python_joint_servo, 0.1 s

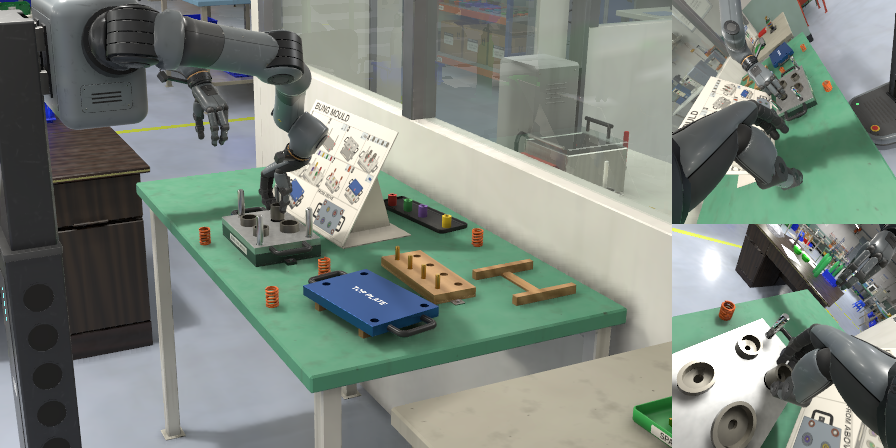R joints 81 16 -105 70 133 -33 -68, 483 118 84, 0 0 -100, -31 95 0, 25, tips 17 25 123, 25 66 124, 6 67 124, -14 42 56. L joints -7 89 -12 103 123 -60 -79, 417 421 192, 0 0 -100, -27 96 0, 61, tips 17 -8 124, 27 -85 125, 6 -86 125, -13 -40 67. Torso joints 821. Base. Camera -329 -2001 828, 39 86 -33, 91 -42 -1
right.servo_j([1.406, 0.277, -1.825, 1.226, 2.322, -0.582, -1.181])
right.gripper.move(0.025)
right.move_thumb(0.017, 0.025, 0.123)
right.move_index(0.025, 0.066, 0.124)
right.move_middle(0.006, 0.067, 0.124)
right.move_ring(-0.014, 0.042, 0.056)
left.servo_j([-0.126, 1.547, -0.201, 1.793, 2.148, -1.049, -1.381])
left.gripper.move(0.061)
left.move_thumb(0.017, -0.008, 0.124)
left.move_index(0.027, -0.085, 0.125)
left.move_middle(0.006, -0.086, 0.125)
left.move_ring(-0.013, -0.040, 0.067)
torso.move(0.821)
base.move(0.000, 0.000, 0.000)

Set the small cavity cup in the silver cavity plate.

right.servo_j([1.403, 0.262, -1.829, 1.209, 2.312, -0.589, -1.181])
right.gripper.move(0.011)
right.move_thumb(0.020, 0.050, 0.116)
right.move_index(0.024, 0.054, 0.120)
right.move_middle(0.006, 0.055, 0.120)
right.move_ring(-0.013, 0.042, 0.056)
left.servo_j([-0.127, 1.548, -0.201, 1.794, 2.148, -1.048, -1.381])
left.move_ring(-0.013, -0.040, 0.066)
